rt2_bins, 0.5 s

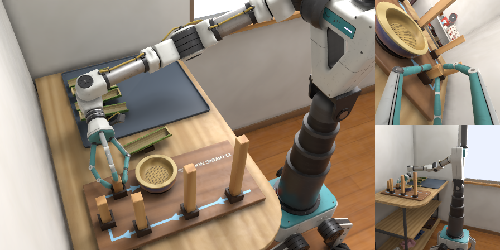R 709 -37 852, 2 96 -28, 88 12 47, 37, tips 0 -26 199, 21 12 200, -22 13 199. Base. Camera 774 626 1726, -28 -64 -71, -92 40 0

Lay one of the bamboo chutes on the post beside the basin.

0 128 118 138 128 128 128 199 128 128 128 128 128 128 128 128 128 128 128 128
